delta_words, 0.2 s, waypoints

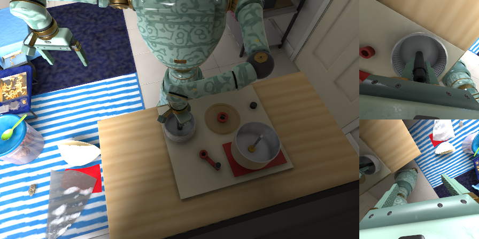R -395 565 517, 0 100 0, -100 0 8, 110. L -26 856 428, -1 100 1, -48 -1 88, 27. Base. Camera 940, -3 89 45, 100 3 0

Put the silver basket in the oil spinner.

R right 0 L down 1 tipaway 0 close 10 B500500500
